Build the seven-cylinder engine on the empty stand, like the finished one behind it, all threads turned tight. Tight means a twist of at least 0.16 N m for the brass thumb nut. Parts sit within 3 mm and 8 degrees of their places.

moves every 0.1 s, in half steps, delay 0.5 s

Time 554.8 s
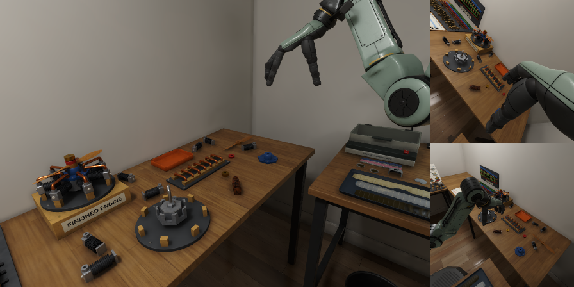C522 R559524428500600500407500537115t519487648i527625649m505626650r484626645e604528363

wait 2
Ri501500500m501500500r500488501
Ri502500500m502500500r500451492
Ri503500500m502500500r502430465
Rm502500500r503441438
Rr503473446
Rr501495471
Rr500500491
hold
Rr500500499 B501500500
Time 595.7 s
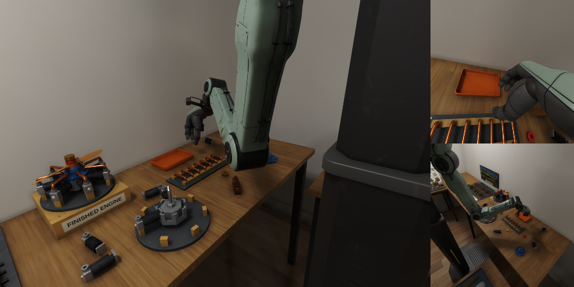C522 R472587486480598491465502594057t519518649i530594650m508594650r487548580e518560384

hold
R500502500
hold
hold
R500510500e500510500
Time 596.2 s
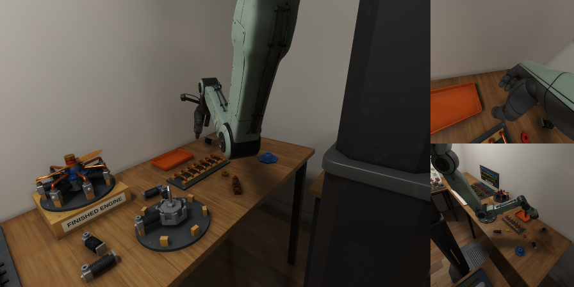C522 R476587503479598498497501600057t519518649i530594650m508594650r487548580e515557394

R500526500e500526500
R500540500e500538500
R500542500e500542500
R500536500e500542500
R500524500e500530502
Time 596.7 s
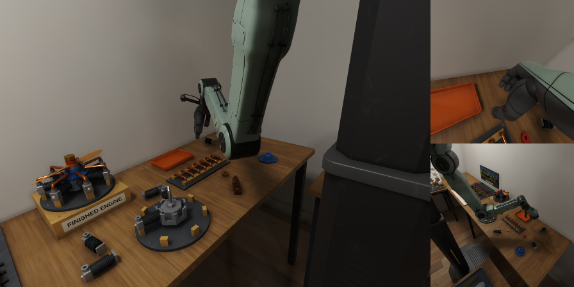C522 R476588503479598499497500600057t519518649i530594650m508594650r487548580e515557394

hold
hold
hold
hold
R502502506500504500500
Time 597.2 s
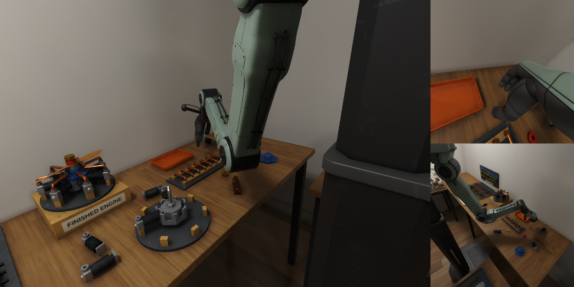C522 R476598503479598499497500600057t519518649i530594650m508594650r487548580e515566394

R503504516500510500500
R508506542500524500500
R513506568500538502500
R518504585502550504500
R520502597502558502500
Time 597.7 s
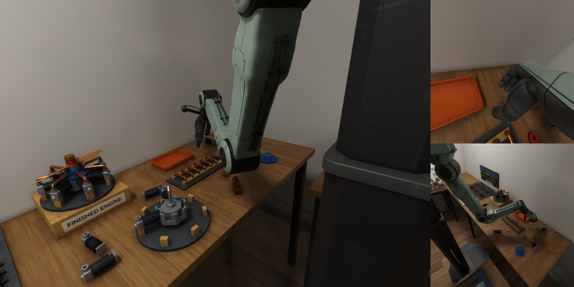C522 R476599503479598499498500600057t519518649i530594650m508594650r487548580e515568394

R518498593502556502500
R516496581504548502500
R513498571504542500500
R513504564504538500500
R510514554504532500500
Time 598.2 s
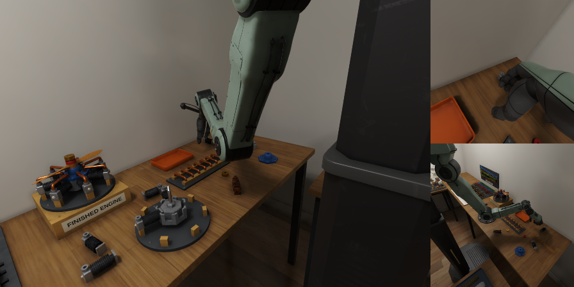C522 R479600520478597506531501595057t519518649i530594650m508594650r487548580e511563403

R506522538502524500500
R503520518
R500516504
R500510500
hold
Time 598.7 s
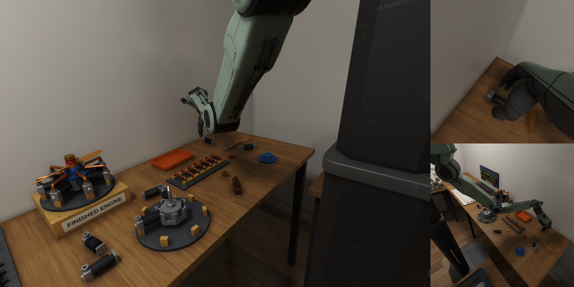C522 R484601541481597517567500574057t519518649i530594650m508594650r487548580e504548423

hold
R500508498t500502500i500499500m500499500
R500514498t500506500i500496500m500495500
R500520498i500495500
R500522500t500505500i500495500m500495500
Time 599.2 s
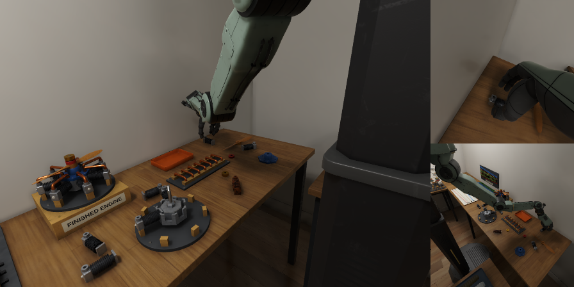C522 R484605545482597518572500569057t519518649i530594650m508594650r487548580e501541429

R500522500t500504500i500495500m500495500
R500520500t500504500i500495500m500495500
R500514500t500504500i500495500m500495500
R500508500t500504500i500495500m500495500
Rt500504500i500495500m500495500
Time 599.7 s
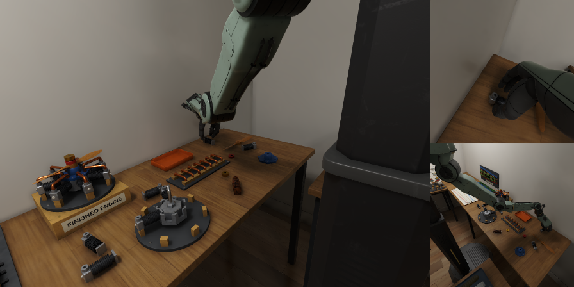C522 R484609545482597518572500569047t519523649i530590650m508589650r487548580e501541429

Rt500504500i500495500m500495500
Rt500504500i500495500m500495500
Rt500505500i500495500m500495500
Rt499500500i500495500m501500500
Ri500495500
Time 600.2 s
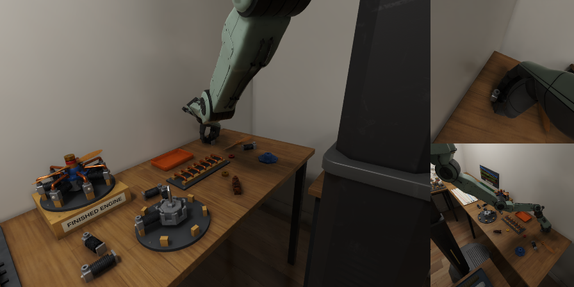C522 R484613545483597518572500569034t520529649i530582650m508582650r487548580e501540430

Rt500507498i500498499m500496498
Rt502518496i499495498m499491497r500500497
Rt502518496r500500496
R500492500t502518495i499493498
R498480498t502519495i499492498m500491497r500500496
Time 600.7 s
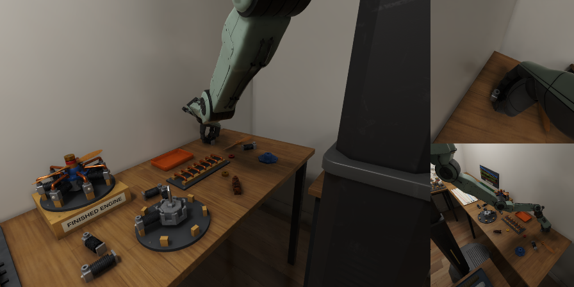C522 R484613545482597519572500569026t520531649i531575650m508578650r487548580e501540430

R498460492i499492497
R497440484i499491497m500490496r500500497
R493436472500498500500t502521494m499489496r500501497
R488442460500494500500t502523493i498490497r500501497
R488446454500494500500t502526492i498489497m499487495r500501497
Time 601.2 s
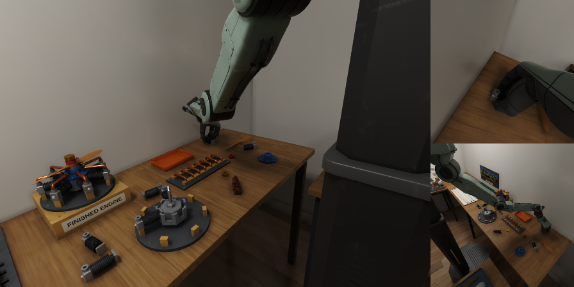C522 R484611545482597519572500569023t520534649i531575650m508577650r487548576e501540430

R486452447498494500500i498489496r500501497
R481464429498492500500r500501498
R476476411500492500500
R473488395500490500500r500502499
R469496383498488500500
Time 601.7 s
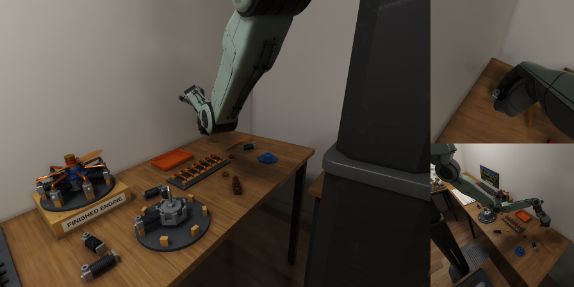C522 R482596537482597519570499571022t520534649i530574650m508576650r487549571e502548422

R467500375498486500500
R466502373498486500500
R466504373498488500500
R466502373498488500500
R467502375496486500500
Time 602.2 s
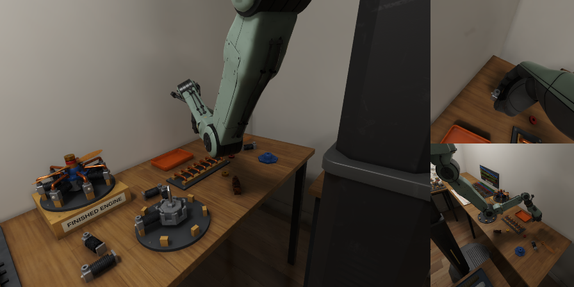C522 R476588514480596518565499576022t520534649i530574649m508576650r486551568e504560406

R465502375496486500500
R464502373498486500500
R466502373498486500500
R466502373498486500500
R466504373498488500500
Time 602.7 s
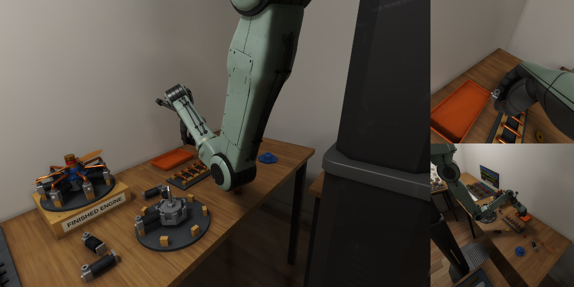C522 R467588479478596516555499584022t520534649i530574649m508576650r486552567e509571380

R467504379496488500500
R469502385496488500500
R469502389498488500500
R469502393498488500500
R471502395496488500500
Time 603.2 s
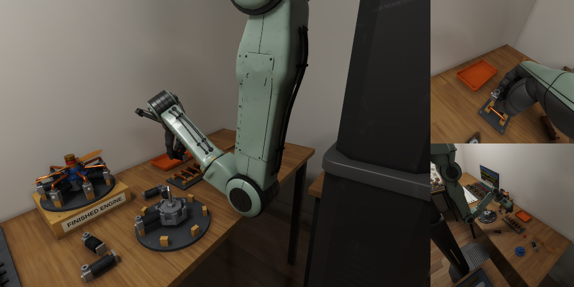C522 R457588444477596513544499590022t520534649i530574649m508576650r486552567e519575361

R474504399496488500500
R474506405498488500500
R479518429498492500500
R486534455496496500500
R493532478
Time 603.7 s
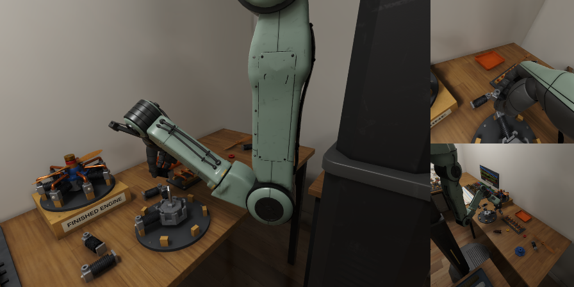C522 R449588412476596510534499594022t520534649i530574649m508576650r486552567e528576355

R498522492498498500500
R500512498
R498506500
hold
hold
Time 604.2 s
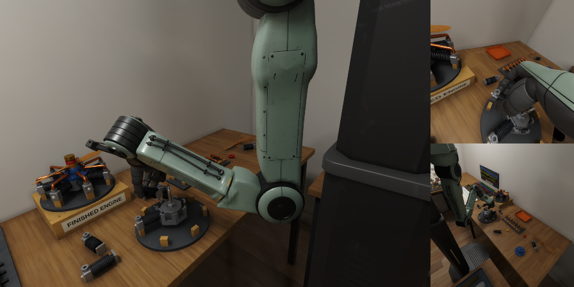C522 R444593393475597508528499596022t520534649i530574649m508576650r486552567e531575356

hold
R502500502496494500500
R502500504494490500500t501526492i499490497
R500504502
R500508500498498498500
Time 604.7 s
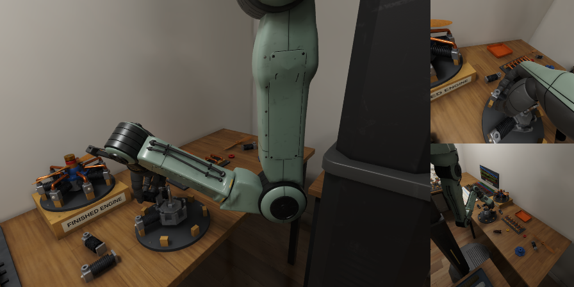C522 R444596392475597507527500596022t520534649i530574649m508576650r486552567e533575356

R500510500
R500510500
R502514500
R502518500
R500522500
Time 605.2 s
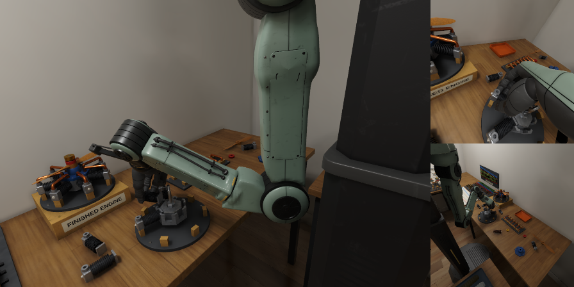C522 R444596393475597503523503597022t520534649i531574649m508576650r486552567e534575356

R500522500
R500518500
R500514500
R500510500
R500506500
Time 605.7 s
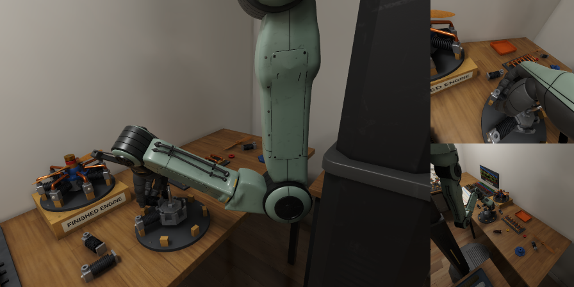C522 R444600393476597502523503597022t520534649i531574649m508576650r486552567e535575355

hold
hold
R500502500t500513497i499495499m500494498
R500500500t500501500i500499500m500499500
Rt500499500i500501500m500501500
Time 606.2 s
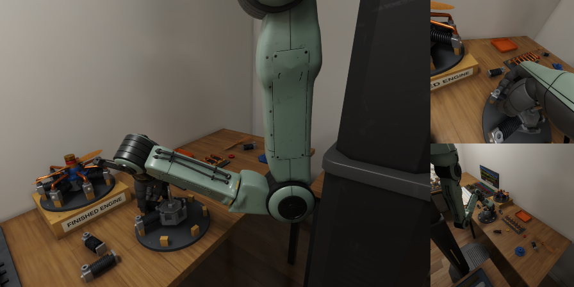C522 R444604393476597503523503597022t520534649i531574649m508576650r486552567e537575355

hold
Rt500500499i500501500m500501500
Rt500499500i500501500m500501500
Rt500496500i500506500m500505500r500500501
Rt500493500i500509500m500507500r500498505
Rt500496500r500499506
Rt500499500r500499506
R500498500r500499506
R500488500t500497500i500504500m500504500r500498505
R500476502t500494500i500507500m500507500r500498504
R505458514500498500500t500492500i500508500m500508500
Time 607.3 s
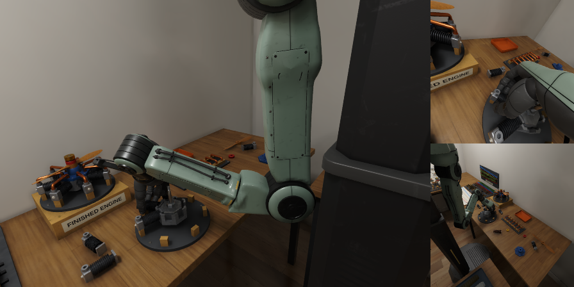C522 R444604393476597502523503597037t520527649i531583650m508583650r487551570e537575355

R511448530
R522462553500496498500r500500501
R529482575502492496500
R534494585502492496500
R534498585500492496500
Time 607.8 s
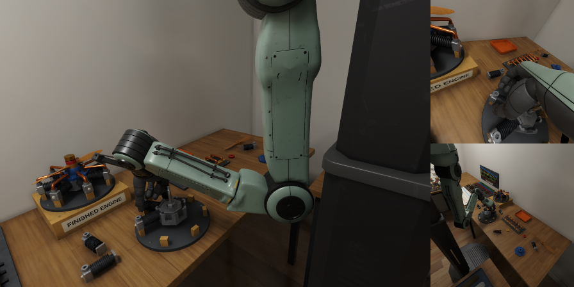C522 R444601393476597502522503597048t519523649i531590650m508590650r487548579e536575355

R534500585502494496500
R534500587502494496500
R534500587502492496500
R534500589502492496500
R536502593504492496500
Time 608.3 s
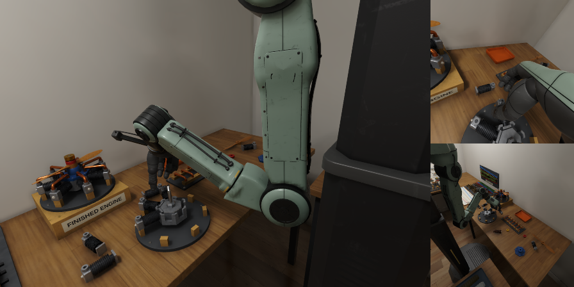C522 R451593411478598500516503599056t519518649i531594650m508594650r487548580e535575353

R538502598504492494500
R541500606502492494500
R545500614502492494500
R547500620504490494500
R547500624504490494500
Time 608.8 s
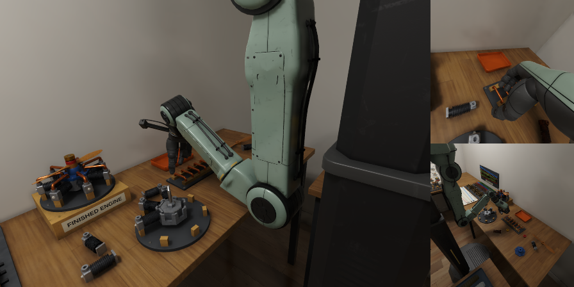C522 R461593435482598498509503600056t519518649i531594650m508594650r487548580e529575352

R548500626502490494500
R550502626502490494500
R545504616504490494500
R538512594504492496500
R527520569504494498500
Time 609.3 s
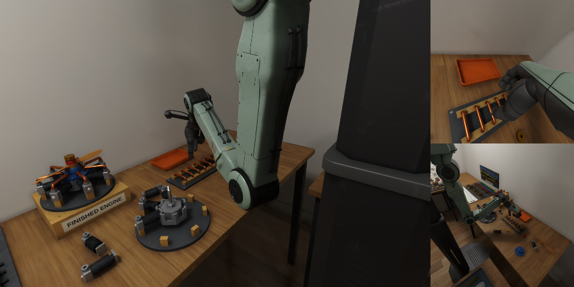C522 R473593466487599498499502600056t519518649i531594650m508594650r487548580e520575366

R514524539
R505520516502500498500
R500510504
hold
hold
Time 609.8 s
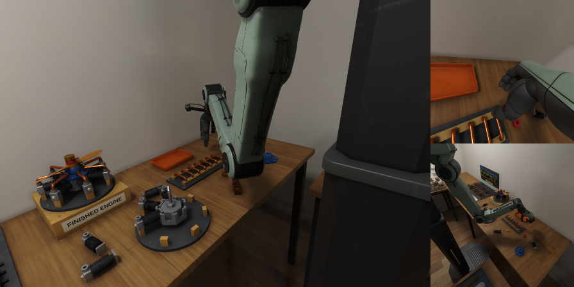C522 R486595496492600497490502599056t520518649i531594650m508594650r487548580e517570389

hold
B498500500
B490500500
B478500500
B466500501
B456500501
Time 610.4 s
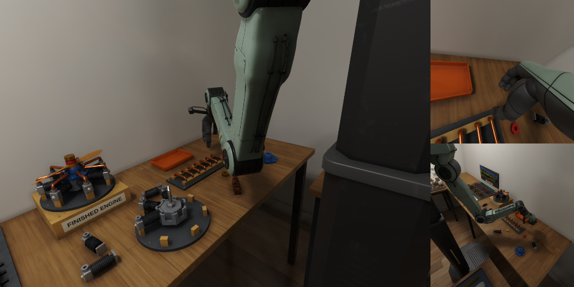C522 R487598500493600498489501599056t520518649i531594650m508594650r487548580e517569392

B450500501
B448500500
B449500500
B453500501
B461500501
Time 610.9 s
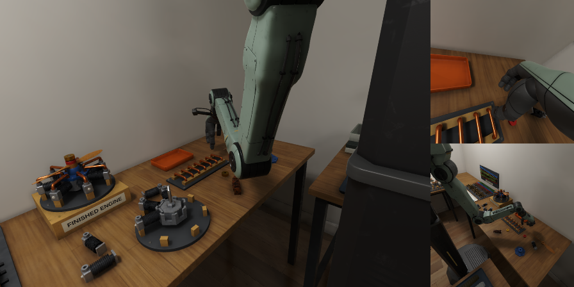C522 R493599494493600498489501599056t520518649i531594650m508594650r487548580e523569386

B472500500
B484500500
hold
hold
hold
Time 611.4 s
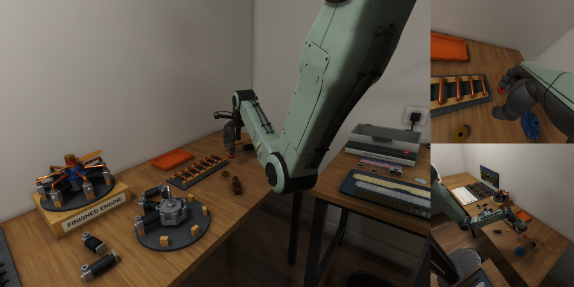C522 R514598475493600498489501599056t520518649i531594650m508594650r487548580e544569368

R500500500
hold
hold
hold
R500504506
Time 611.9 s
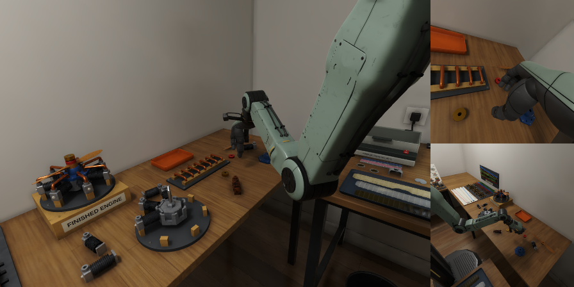C522 R520598470493600498489501599056t520518649i531594650m508594650r487548580e550569362

R505504512
R515504531500496498500
R524506555500494498500
R532504583502494496500
R540502598502492496500
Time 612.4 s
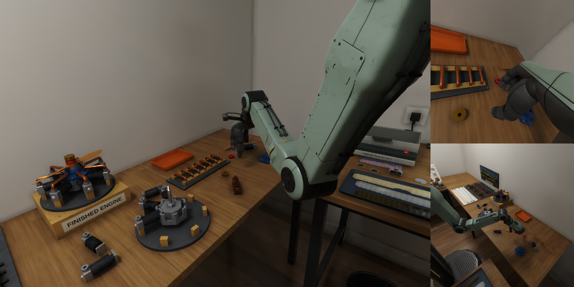C522 R520598470493600498489501599056t520518649i531594650m508594650r487548580e550569362

R543498604502490496500
R544498602504490496500
R540498592504492496500
R536498583504492496500
R527506567504494496500
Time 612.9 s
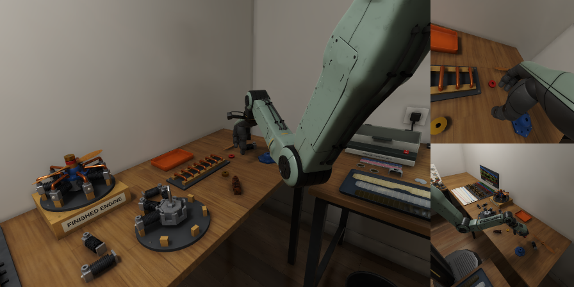C522 R525600483495600498485501599056t520518649i531594650m508594650r487548580e551564373

R518518547504496498500
R511524526
R504520510
R500512502
R500506500
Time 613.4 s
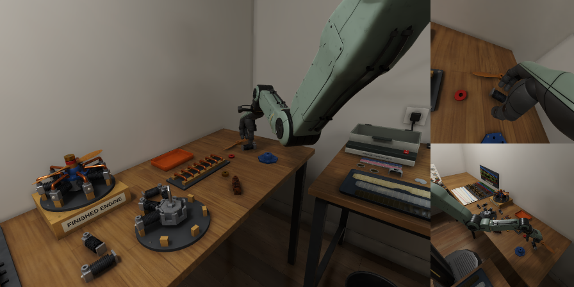C522 R536600509499600498476502597056t520518649i531594650m508594650r487548580e554548396

hold
hold
hold
R500506498t500503500i500498500m500498500
R500514498t500506500i500495500m500494500
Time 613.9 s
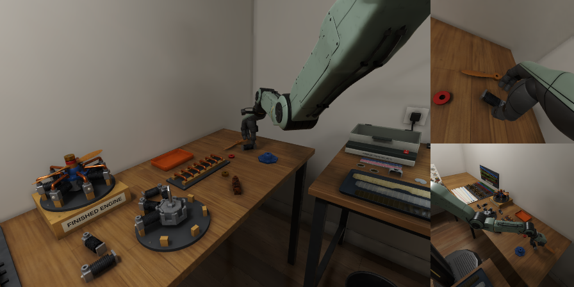C522 R539605516500600500474500597056t520518649i531594650m508594650r487548580e555541403

R500520498t500506500
R500522500t500505500i500495500m500494500
R500522500t500504500i500495500m500494500
R500518500t500504500i500495500m500494500
R500514498t500504500i500495500m500494500
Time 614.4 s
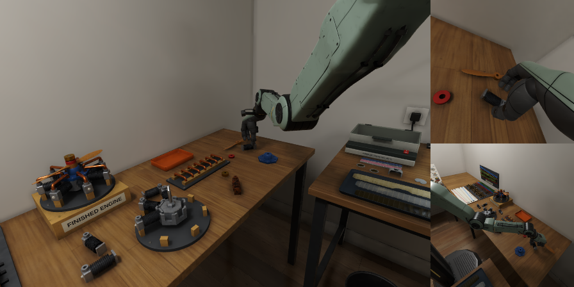C522 R539606516500600500474500597054t520520649i531593650m508593650r487548580e555542402

R500508500t500505500i500495500m500494500
Rt500505500i500495500m500494500
R500500500t500505500i500495500m500494500
Rt500505499i500495500m500494499
Rt499500499i500495500m500499499
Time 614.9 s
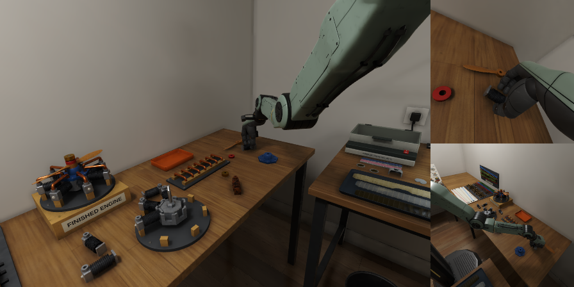C522 R539612516500600500475500597037t520527649i531584650m508583650r487548580e555541403

Ri500498500
Rt500512498i499497499m499494498r500500499
Rt502522495i499494498m499489497r500500496
Rt503529492i498490497m499486495
Rt503526492i498489496r500500496
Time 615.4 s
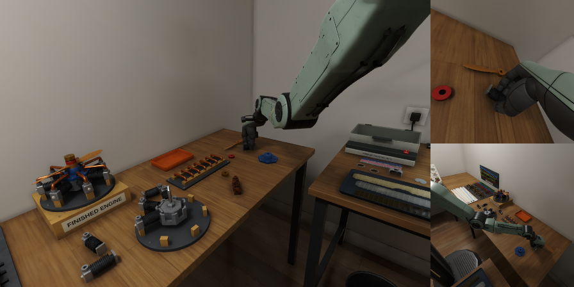C522 R539612516500600500474500597026t520531649i531577650m508576651r487548580e555541403

R500494500t503526492i498488496m499485494r500500497
R500482498r500500497
R496454490t502526492i499488496m500486494r500501497
R491432482r500501497
R483430467
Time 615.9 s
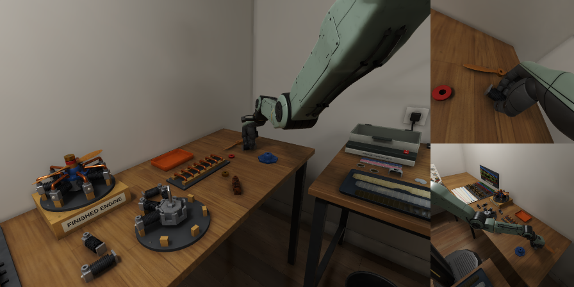C522 R539612516500600500474500597023t520534649i530576650m508575650r487548576e555541403

R476440451r500501497
R471452439498502500500
R465468425
R458484410r500501498
R449492396498502500500
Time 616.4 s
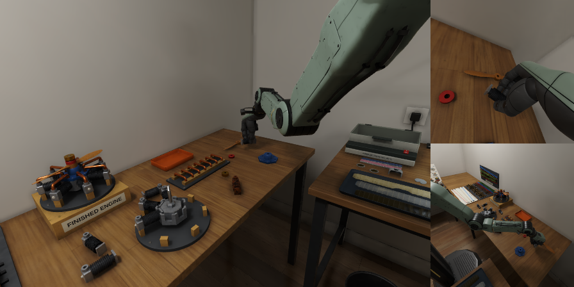C522 R538601513500600500475500597023t520533649i530576650m508575650r487549571e555545400

R447498388
R445500382498502500500
R445500382
R443502382498502500500
R443502382
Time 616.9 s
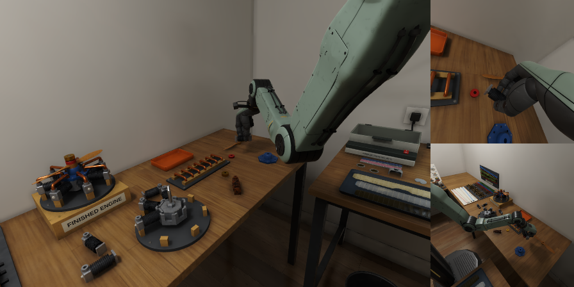C522 R528592493500600501476499597023t520533649i530576650m509575650r487551568e552557384

R445502382498502500500
R445502380
R445500382496502500500
R445500382
R445502384498502500500
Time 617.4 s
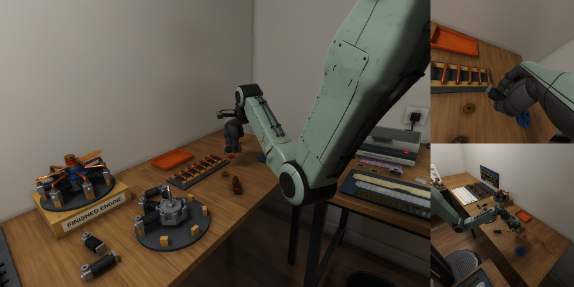C522 R513592460500600501478499598023t520533649i530576650m509575650r487551567e549570359

R445502386
R447500388
R449500392498502500500
R452502400
R458502412
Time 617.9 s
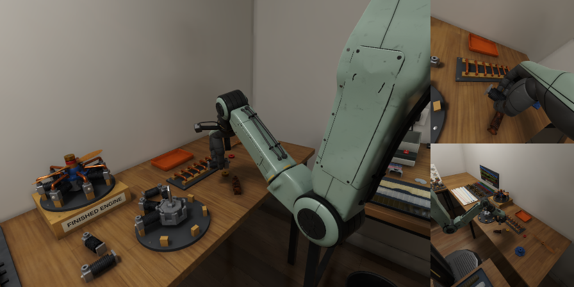C522 R498592428500600501480499598023t520533649i530576650m509575650r487551567e551575338

R467504431496500500500
R478512455
R487516477
R496514492
R500510498
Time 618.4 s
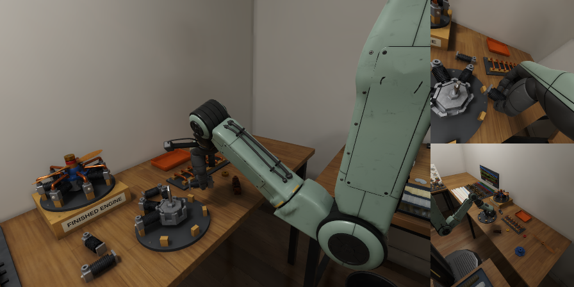C522 R485592399501600501482499598023t520533649i530576650m509575650r487551567e557576327

R500506500
hold
hold
hold
R500500500498496500500
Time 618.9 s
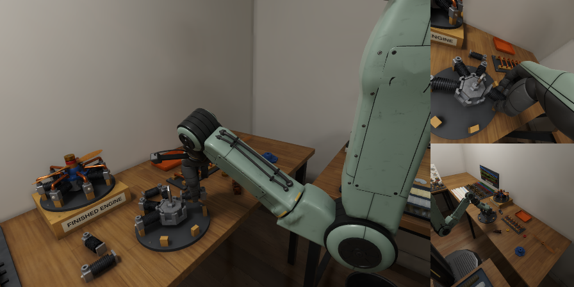C522 R481595390501600500482500598023t520533649i530576650m509575650r487551567e559576326

R498500502496492498500
R500502502t501527491r500501500
R500506500
R500510500500498500500
R500512500
R500514500
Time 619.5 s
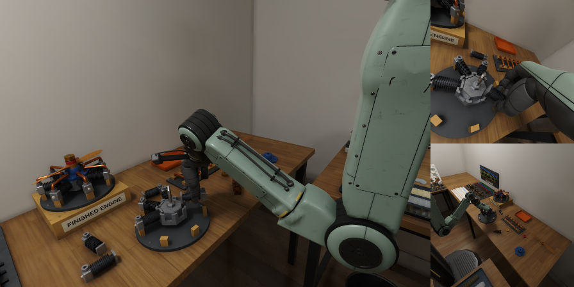C522 R481595390501600499480501598023t520533649i530576650m509575650r487551567e559576326

R500518500
R500520500
R500524498
R500520500
R500516500
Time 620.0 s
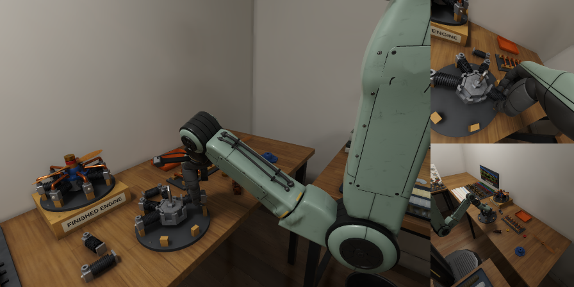C522 R481598391501600498478502597023t520533649i530576650m509575650r486552567e559576326

R500510500
R500504500
hold
hold
Rt500514497i499494499m499493498
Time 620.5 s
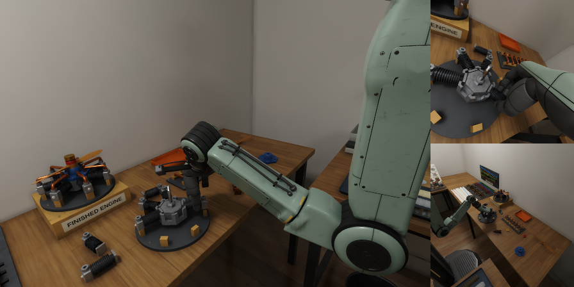C522 R481603391501600498478502598023t520533649i530576649m509575650r486552567e562576325

R500500500t500501500i500500501m500499500
Rt500499500i500501500m500501500
hold
Rt500500499i500501499m500501499
Rt500500499i500501500m500501500
Rt500496500i500505500m500505500r500500501
Rt500493500i500508500m500511500r500498505
Rt500495500m500508499r500499506
Rt500499500i500503500m500504499r500499506
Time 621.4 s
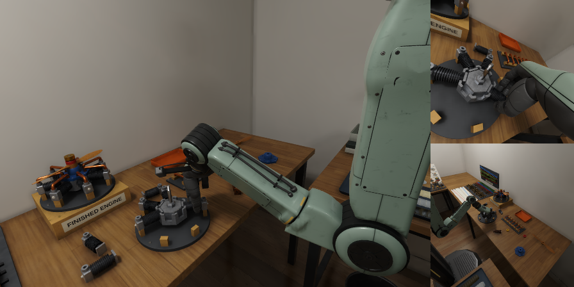C522 R481604391501600498478502598027t520531649i531577650m508576651r486552567e562576325

Rt500501500i500501500r500499506
R498490500t500497500i500504500m500504500r500498505
R498480498t500493500i500508500m500507500r500498504
R488460497500492500500t500492500i500508500m500507500
R476442495500480500500t500495500
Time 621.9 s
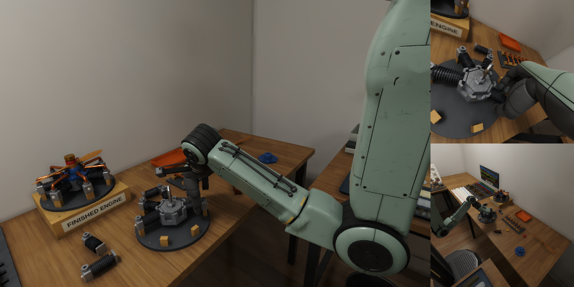C522 R481604391501600498478502597041t520525649i531585650m509586650r487550572e562576325

R450448492500462500500r500500501
R425466487500444500500
R405484482500428500500
R395496477500418502500
R395500475498414502500
